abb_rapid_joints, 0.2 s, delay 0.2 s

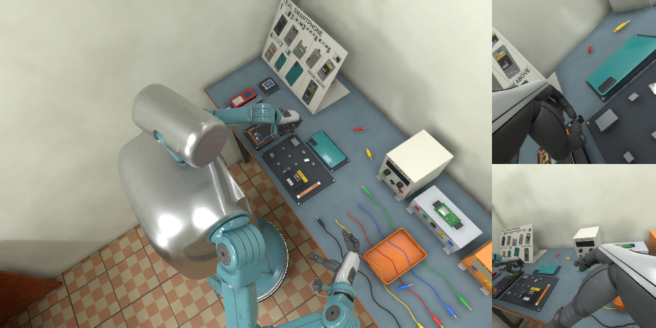R joints -29 29 56 132 105 -82 15, 268 -325 226, 0 82 -57, 100 0 0, 96, tips 15 -12 123, 21 106 124, 4 106 125. L joints 22 26 -37 115 6 -82 43, 463 157 40, 0 0 -100, -100 1 0, 2, tips 18 -34 106, 18 -57 107, 7 -45 65. Torso joints 330. Base. Camera 98 -472 1224, 10 46 -88, 84 -52 -17
T_ROB_R: MoveAbsJ [-29.5,28.7,56.1,131.6,105.5,-81.5,15.2], vmax, fine, tool0;
T_ROB_R: g_MoveTo 96.0;
T_ROB_R: Set_thumb [15.0,-12.1,123.1];
T_ROB_R: Set_index [21.2,105.6,124.2];
T_ROB_R: Set_middle [4.0,106.3,125.3];
T_ROB_L: MoveAbsJ [22.4,25.9,-37.3,115.0,6.3,-82.5,42.8], vmax, fine, tool0;
T_ROB_L: g_MoveTo 1.6;
T_ROB_L: Set_thumb [17.6,-34.3,106.1];
T_ROB_L: Set_index [18.5,-57.3,107.3];
T_ROB_L: Set_middle [6.5,-44.5,65.1];
Set_torso [329.8];
Set_base [0.0,0.0,0.0];

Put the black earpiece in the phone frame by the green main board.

T_ROB_R: MoveAbsJ [-29.5,28.7,56.0,131.5,105.4,-81.5,15.1], vmax, fine, tool0;
T_ROB_R: Set_thumb [15.0,-12.0,123.1];
T_ROB_L: MoveAbsJ [18.9,35.9,-30.5,113.4,15.0,-73.5,39.4], vmax, fine, tool0;
T_ROB_L: g_MoveTo 0.0;
T_ROB_L: Set_thumb [17.6,-37.1,104.9];
T_ROB_L: Set_index [18.5,-54.6,106.2];
T_ROB_L: Set_middle [6.6,-44.5,65.0];
Set_base [0.0,-0.1,0.0];
